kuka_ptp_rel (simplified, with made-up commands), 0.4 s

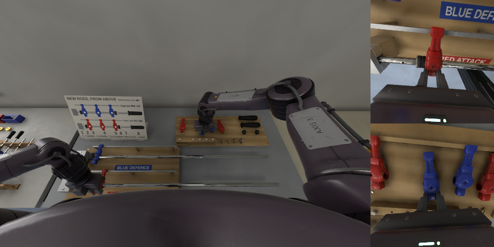R joints 84 13 -126 69 -53 7 -40, 521 -105 17, 0 0 -100, 18 -98 0, 19. L joints 84 95 -122 123 -72 -13 -63, 188 390 80, -27 0 -96, 0 -100 0, 19. Torso joints 822. Base. Head 0 56. Camera 126 3 713, 56 0 -83, 0 -100 0

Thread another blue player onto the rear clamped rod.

R: GRIP(10.7)
L: PTP_REL {A1 -0.18, A2 1.42, A3 0.81, A4 -1.63, A5 -0.30, A6 0.63, A7 -2.87}
L: GRIP(12.9)
